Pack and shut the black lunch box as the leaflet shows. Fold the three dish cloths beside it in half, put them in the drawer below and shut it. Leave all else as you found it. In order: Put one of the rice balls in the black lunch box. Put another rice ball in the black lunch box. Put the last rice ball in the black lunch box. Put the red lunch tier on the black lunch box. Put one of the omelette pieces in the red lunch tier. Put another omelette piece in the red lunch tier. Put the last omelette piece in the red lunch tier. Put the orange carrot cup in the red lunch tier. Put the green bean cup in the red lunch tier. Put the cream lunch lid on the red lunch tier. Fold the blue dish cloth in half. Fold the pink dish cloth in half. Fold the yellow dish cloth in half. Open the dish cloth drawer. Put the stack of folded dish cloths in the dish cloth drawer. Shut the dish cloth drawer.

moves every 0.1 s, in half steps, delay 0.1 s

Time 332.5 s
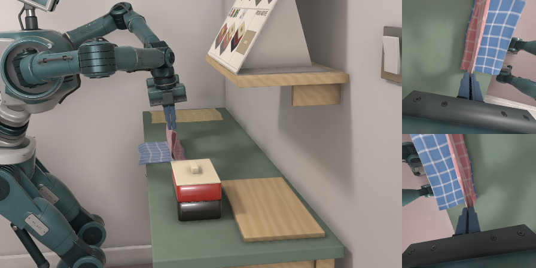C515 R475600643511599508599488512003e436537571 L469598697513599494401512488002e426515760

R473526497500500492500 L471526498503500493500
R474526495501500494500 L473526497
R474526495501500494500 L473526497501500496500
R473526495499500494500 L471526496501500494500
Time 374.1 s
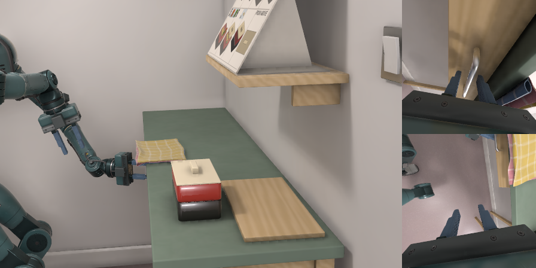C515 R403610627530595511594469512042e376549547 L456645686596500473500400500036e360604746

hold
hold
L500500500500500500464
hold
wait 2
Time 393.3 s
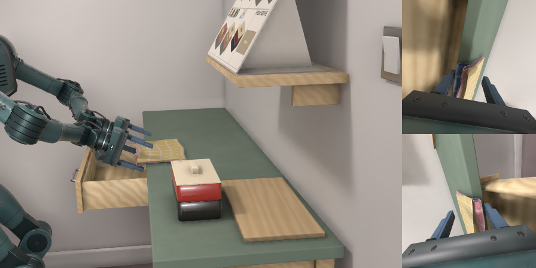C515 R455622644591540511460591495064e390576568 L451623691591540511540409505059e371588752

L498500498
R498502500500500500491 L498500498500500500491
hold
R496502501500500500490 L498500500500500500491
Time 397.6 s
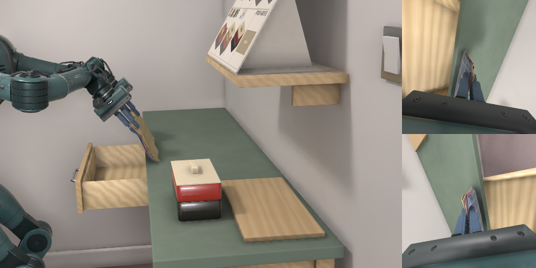C515 R448598644560580507421561490005e395555567 L444598690560579507579439509005e380570753

R483468518498500521500 L487468517496498521500
R484470522498500521500 L486472521499498523500
R484478524496500521500 L486478521499500523500
R489488525498500519500 L487486525498500519500
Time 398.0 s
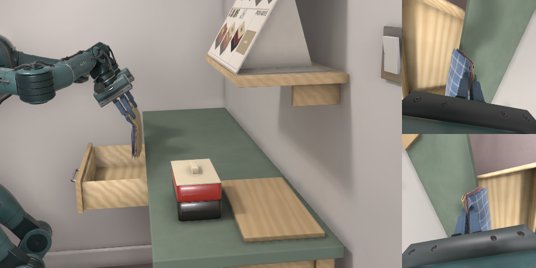C515 R444591647547588506413548490005e398551571 L441591694547588506587453511005e381565754

R492498528499500516500 L490498531499500515500
R491508535499500513500 L491508537499500513500
R490514541498500509500 L492516540498500511500
R492520540500500508500 L492520540500500508500
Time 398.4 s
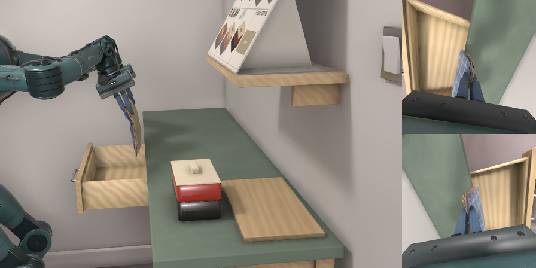C515 R442590653536593505408537489005e402550579 L438590700536593504592463511005e379564757

R493522536500500508500 L491522535500500508500
R493526526499500506500 L493524526
R495528517 L496526519499500504500
R499530513500500502500 L499530513
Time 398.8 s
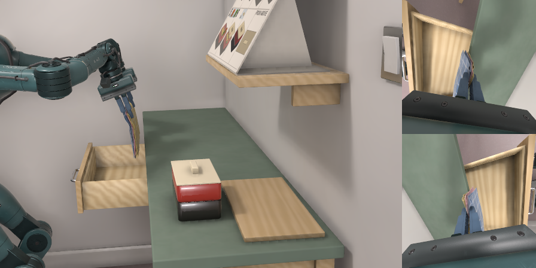C515 R440595661531595504406532489005e405552586 L437594707532595504594468511005e376566762

R500532510 L498534509
R500536508 L498538509e490510510
R499540506 L499540506
R499540504 L499538506
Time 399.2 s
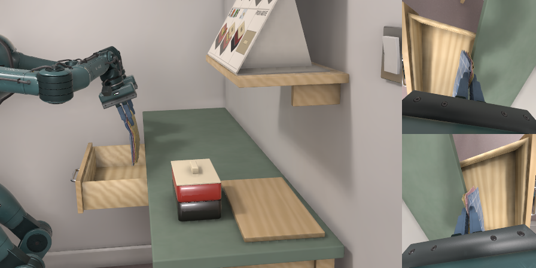C515 R440602663531595504406531489005e405555588 L436602710531595503594469511005e374569764

R498538502 L499538504
R498530502e501504504 L500530502
R500522502e500502502 L500522500
R500512500 L500512500
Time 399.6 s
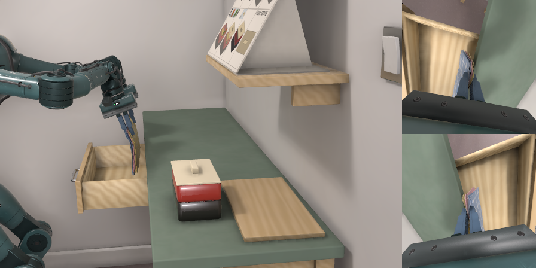C515 R440610664531595504406531489005e405558589 L437609711531595503594469511005e372572765

hold
hold
hold
hold
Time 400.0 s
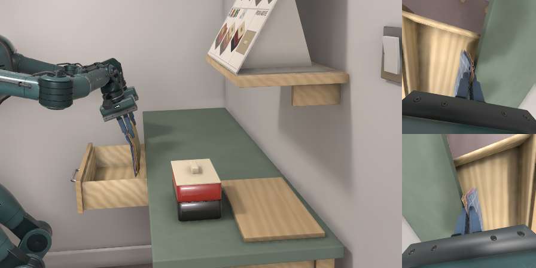C515 R440611664531595504406531489005e405559589 L437611711531595503594469511005e372573765

hold
hold
hold
hold
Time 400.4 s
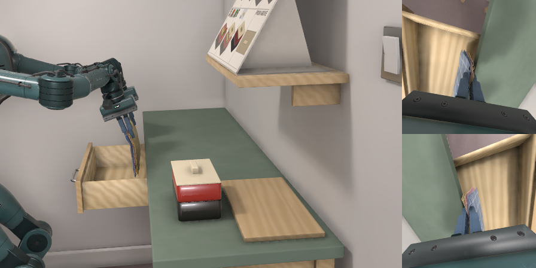C515 R440611664531595504406531489005e405559588 L437611711531595504594469511005e372573765

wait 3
L500502500
R504506501 L502508500
R508514500500500498500 L506514501502500498500
R513522501499500496500 L513520501501500496500
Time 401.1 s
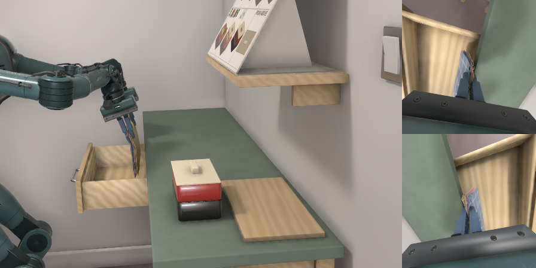C515 R441612664531595504406531489005e405559589 L437612711531595504594469511005e372573765

R515526501499500496500 L515526501
R515530503501500496500 L515532501500500498500
R513534501 L513534501
R506534501 L506534501500500498500
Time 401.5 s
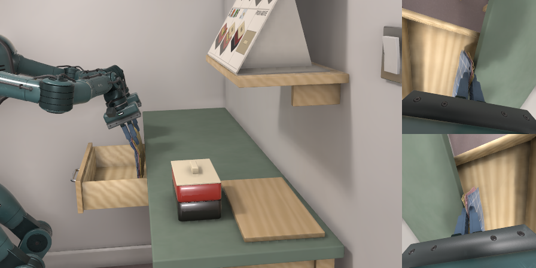C515 R444618664534594504407534489005e405561590 L440617711533594504594467511005e371575764

R500532500 L500532500
R491524498498500502500 L492524502
R485516497 L485516499501500504500
R481514498499500504500 L479514498499500506500
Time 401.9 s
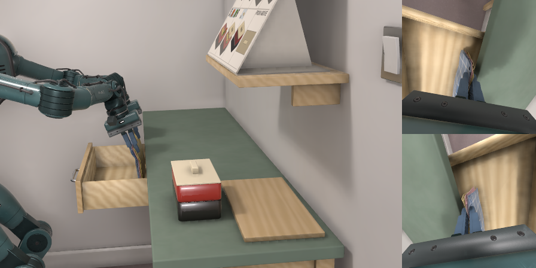C515 R443624664533594504406533489005e404565590 L440623711534594504593466511005e370578764

R479516496499500506500 L477514497499500506500
R477516497499500506500 L477516497499500506500
R475516497499500506500 L477516497
R477518497 L475518497499500506500
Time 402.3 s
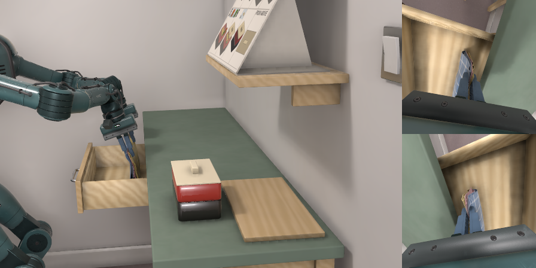C515 R438627664530595503405530488005e403566589 L435627710530595504595470511005e369580764

R477518499499500506500 L475518497
R477518499 L477518497499500506500
R475520499499500506500 L477518499499500506500
R477522497499500506500 L477520499499500506500
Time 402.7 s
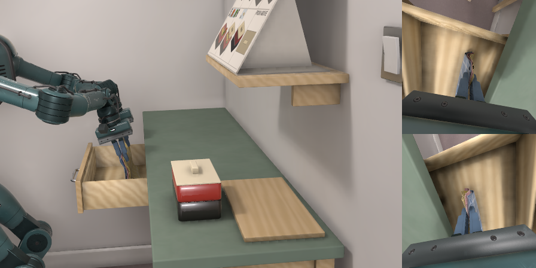C515 R433631663527596503404527488005e403568589 L430630710526596503596473511005e367582765

R477522497499500506500 L477522497499500506500
R477522497 L477522497
R477522497499500504500 L477522497499500504500
R477522497499500506500 L477524497499500506500
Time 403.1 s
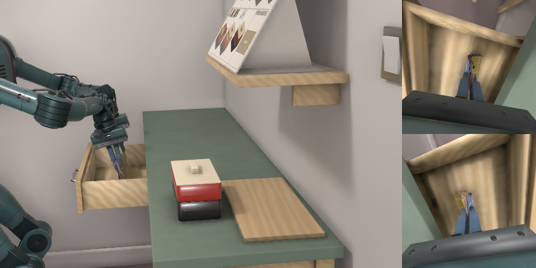C515 R428636663523597503403523488005e402571588 L425635709523597503597477512005e365584766

R477524497499500506500 L477524497499500506500
R477526497499500506500 L477524497499500506500
R477526499499500506500 L475526497499500506500
R477526499499500506500e498504498 L475526497499500506500
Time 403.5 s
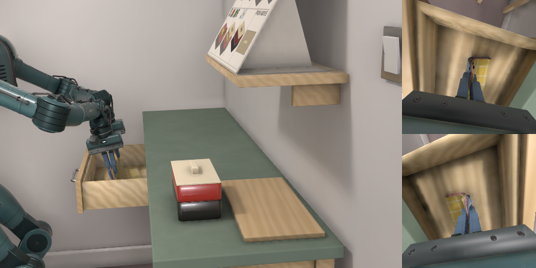C515 R424641662519598502403519488005e401574587 L420640708519598502597481512005e363586766

R477526497e496508499 L477526499499500506500
R479524496501500504500e496510499 L479524498
R479524498499500506500 L481522498499500504500
R485518497 L485518497
